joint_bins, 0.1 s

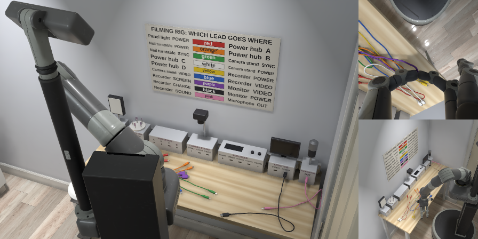R joints -69 51 -36 130 -82 -31 24, 397 232 81, 7 6 -100, -51 86 1, 0, tips 0 -13 158, 30 102 173, 0 8 160, -30 103 173. Torso joints 857. Base. Camera -809 -318 1312, 79 17 -59, 16 -99 -6

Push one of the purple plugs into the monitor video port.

121 120 121 130 116 125 144 0 128 128 128 128 129 127 128 128 128 128 128 128 128 128 128 128
